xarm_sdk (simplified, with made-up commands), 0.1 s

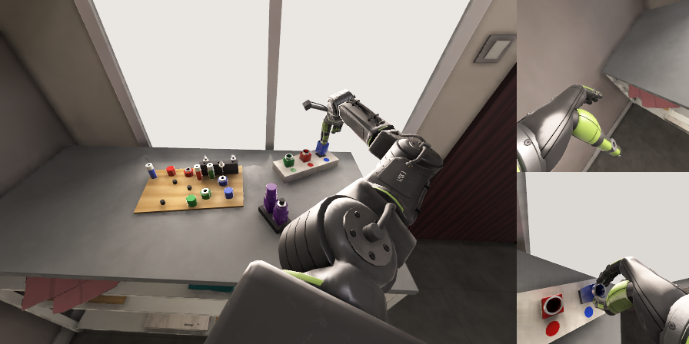R 156 -846 113, 0 1 -100, 18 -98 -1, 26, tips 15 26 125, 24 65 126, 6 68 125, -10 41 60, -22 41 54. L 580 111 232, 0 0 -100, -100 0 0, 96, tips 15 12 123, 21 -106 124, 4 -106 125, -13 -107 122, -28 -104 102. Base. Head -63 41. Camera 60 -78 574, 35 -67 -66, -89 -46 0
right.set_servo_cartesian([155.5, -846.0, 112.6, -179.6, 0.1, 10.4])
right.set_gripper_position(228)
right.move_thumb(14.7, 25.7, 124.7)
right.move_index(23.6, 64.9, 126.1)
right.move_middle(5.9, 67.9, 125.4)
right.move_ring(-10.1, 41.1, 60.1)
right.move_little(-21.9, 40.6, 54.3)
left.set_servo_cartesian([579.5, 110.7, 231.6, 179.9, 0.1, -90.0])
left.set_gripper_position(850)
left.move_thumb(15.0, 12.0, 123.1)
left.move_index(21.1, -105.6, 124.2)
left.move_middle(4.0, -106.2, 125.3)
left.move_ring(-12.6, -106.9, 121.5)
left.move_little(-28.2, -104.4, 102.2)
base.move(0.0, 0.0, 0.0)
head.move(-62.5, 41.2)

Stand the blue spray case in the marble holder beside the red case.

right.set_servo_cartesian([155.8, -845.1, 110.6, -179.9, 1.3, 10.4])
right.set_gripper_position(95)
right.move_thumb(15.9, 30.9, 123.6)
right.move_index(23.4, 60.2, 124.1)
right.move_middle(6.4, 66.4, 124.4)
right.move_ring(-10.2, 41.0, 60.2)
right.move_little(-21.6, 40.6, 54.3)
left.set_servo_cartesian([579.6, 110.8, 231.5, 179.9, 0.0, -90.0])
head.move(-62.4, 41.2)
